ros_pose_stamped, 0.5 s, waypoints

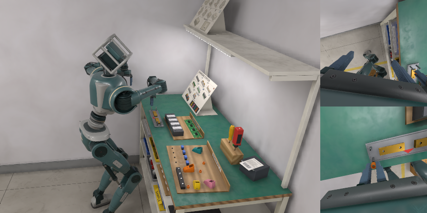R 434 139 74, 0 0 -100, -31 -95 0, 15. L 299 398 183, 1 0 -100, 72 -70 1, 110. Base. Camera -517 -1651 997, 45 78 -42, 88 -48 5
right_pose: {position: {x: 0.4344, y: 0.1388, z: 0.0745}, orientation: {x: -0.987, y: 0.159, z: 0.001, w: 0.001}}
right_gripper: {position: 0.0148}
left_pose: {position: {x: 0.2989, y: 0.3983, z: 0.1829}, orientation: {x: 0.921, y: 0.389, z: 0.004, w: 0.002}}
left_gripper: {position: 0.1100}
base: {forward: 0.0000, left: 0.0000, turn_left: 0.000}

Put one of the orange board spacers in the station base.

right_pose: {position: {x: 0.4343, y: 0.1385, z: 0.0482}, orientation: {x: -0.987, y: 0.159, z: 0.001, w: 0.001}}
right_gripper: {position: 0.0115}
left_pose: {position: {x: 0.2987, y: 0.3981, z: 0.1831}, orientation: {x: 0.921, y: 0.389, z: 0.004, w: 0.002}}
base: {forward: -0.0001, left: 0.0001, turn_left: 0.000}
